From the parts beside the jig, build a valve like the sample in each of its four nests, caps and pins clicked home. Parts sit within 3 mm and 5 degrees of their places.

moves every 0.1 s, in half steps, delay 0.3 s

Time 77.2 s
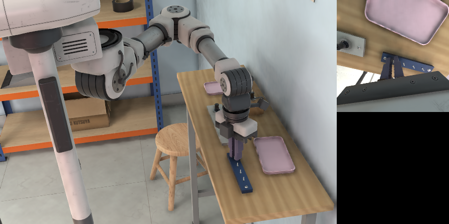C531 R528691495500600500560500420008e493621577

hold
hold
R499492502
R500484503
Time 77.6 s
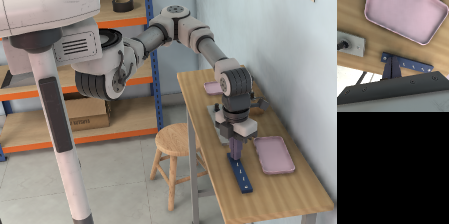C531 R528691495500600500560500420001e493621577

R499470502
R500456503
R500436510
R500426527
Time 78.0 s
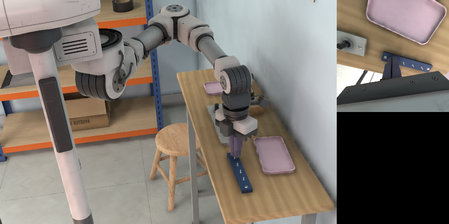C531 R528689495500600500560500420001e492620578

R497446558
R495476586
R495494599
R495500599
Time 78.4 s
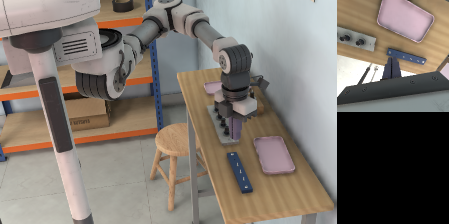C531 R528676499500600500560500420001e489614579

R496508585
R496516565
R500520537
R501522516
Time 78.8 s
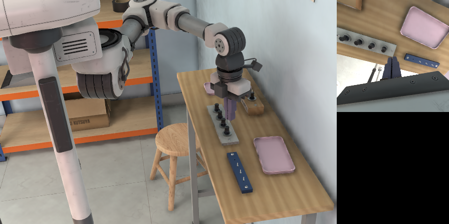C531 R527675522500600499560500420001e466615588

R500514503
hold
hold
R500500500
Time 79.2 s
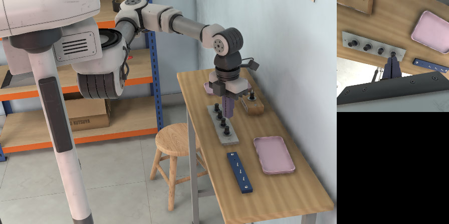C531 R527678527500600500560500420001e462617589

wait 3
R498512499
R495522496
R497522498e503516500
R502516501e503514500
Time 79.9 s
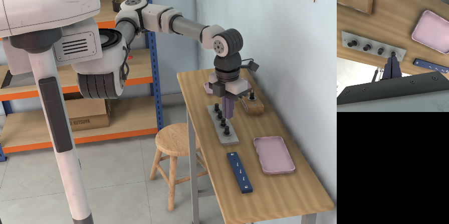C531 R527679526500600500560500420001e462617589

R503510502e504506498
R503508502e504508498
R502508501e500506500
R500508500
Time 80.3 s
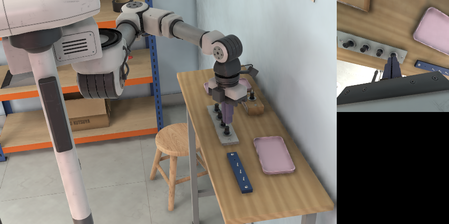C531 R526683526500600500560500420001e462620590

R498506499
hold
hold
hold
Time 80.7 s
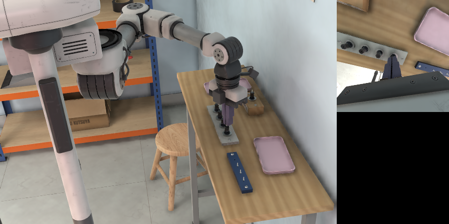C531 R527684526500600500560500420001e462621590

R500508500
R500514500
R500518500
R500516500
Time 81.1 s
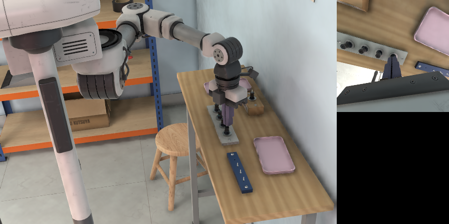C531 R527685526500600500560500420001e462621590

hold
hold
hold
hold
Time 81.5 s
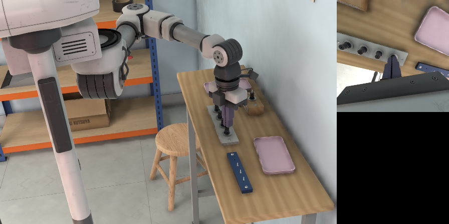C531 R527686526500600500560500420001e462621590

hold
R499506502
R499496502
R498494499
R498494499
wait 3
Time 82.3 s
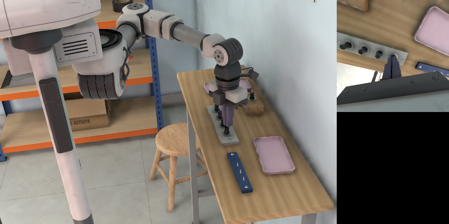C531 R526685526500600500560500420001e462621590

hold
hold
R500504500
R502506501500500500514
hold
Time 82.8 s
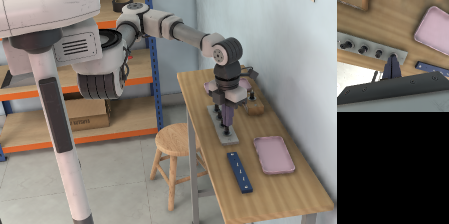C531 R526685526500600500560500420001e462621590

R500502500
hold
hold
hold
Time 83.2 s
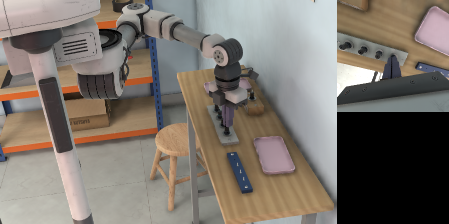C531 R527686526500600500560500420001e462621590

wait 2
R500482500
R500466493
R502466464
R505476431
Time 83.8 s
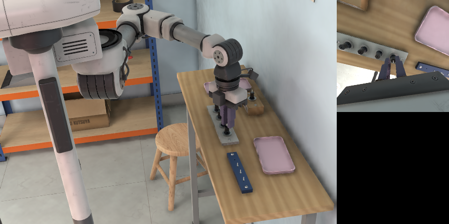C531 R527685526500600500560500420015e462620590

R507490408
R506500399
R505504396
R506506399
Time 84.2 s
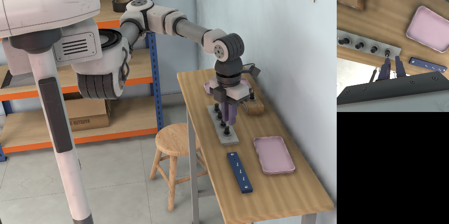C531 R527679519500600500560500420015e469617588

R505512414
R505518434
R503522462
R501522486
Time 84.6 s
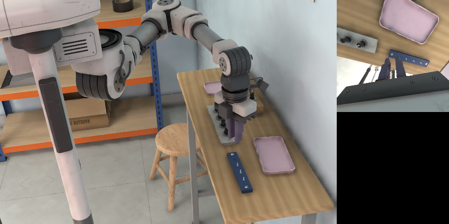C531 R528680497500600500560500420015e490616579

R500514497
hold
hold
hold
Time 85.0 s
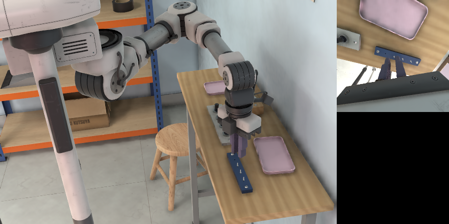C531 R529684488500600501561500420015e499617573

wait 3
R501516498
R502530497
R501534498
R500526500
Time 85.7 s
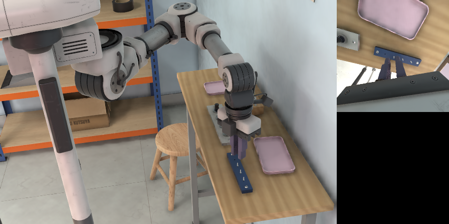C531 R529685488500600500560500420015e499618573

R500514500
hold
hold
R500500500500500500497
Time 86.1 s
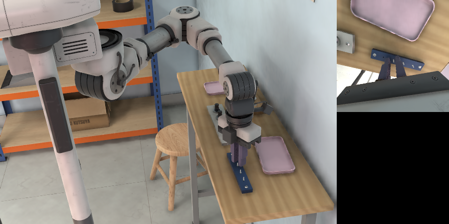C531 R529691488500600500560500420015e500621572

hold
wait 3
R500500500500500500497
hold
R500500500500500500497
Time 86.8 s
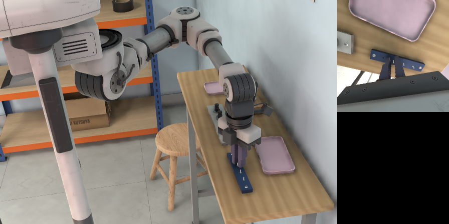C531 R529691487500600500560500420012e500621572

hold
hold
hold
R502500501500500500497
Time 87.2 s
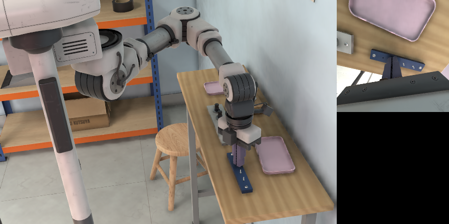C531 R529691487500600500560500420001e500621572

hold
hold
hold
R500492500
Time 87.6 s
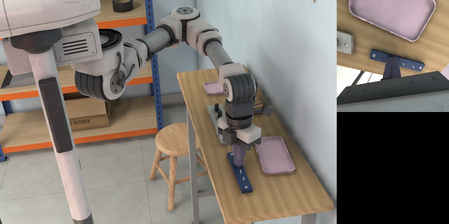C531 R529691487500600500560500420000e500621572

R499482502
R499464502
R499446502
R497432520
